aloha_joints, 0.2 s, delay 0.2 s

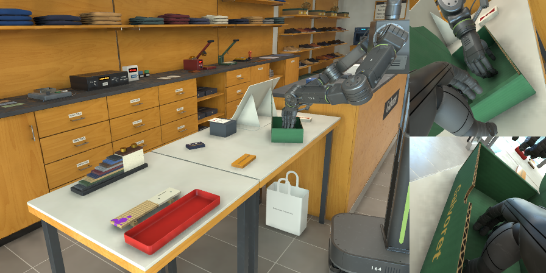R joints 44 19 -77 65 85 -41 -53, 477 3 815, -2 3 -100, 13 99 2, 45, tips 13 9 104, 18 67 105, 4 67 105, -11 68 102, -23 69 91. L joints 30 49 -50 96 84 -53 -49, 463 173 918, 2 -6 -100, -29 96 -6, 44, tips 12 -11 104, 18 -67 105, 3 -68 105, -10 -68 102, -23 -70 92. Torso joints 860. Base. Camera 298 1811 1372, 34 -89 -31, -94 -35 -3
[0.521, 0.856, -0.870, 1.679, 1.461, -0.925, -0.862, 0.55, 0.012, -0.011, 0.104, 0.018, -0.067, 0.105, 0.003, -0.068, 0.105, -0.010, -0.068, 0.102, -0.023, -0.070, 0.092, 0.774, 0.331, -1.352, 1.133, 1.480, -0.720, -0.933, 0.56, 0.013, 0.009, 0.104, 0.018, 0.067, 0.105, 0.004, 0.067, 0.105, -0.011, 0.068, 0.102, -0.023, 0.069, 0.091, 0.860, 0.000, 0.000, 0.000]

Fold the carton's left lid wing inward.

[0.479, 0.914, -0.730, 1.525, 1.648, -0.837, -1.074, 0.55, 0.012, -0.011, 0.104, 0.018, -0.067, 0.105, 0.003, -0.068, 0.105, -0.010, -0.069, 0.102, -0.023, -0.070, 0.092, 0.764, 0.304, -1.353, 1.065, 1.513, -0.710, -0.995, 0.53, 0.013, 0.012, 0.105, 0.017, 0.068, 0.105, 0.004, 0.067, 0.105, -0.011, 0.068, 0.103, -0.023, 0.069, 0.091, 0.859, 0.000, 0.000, 0.000]
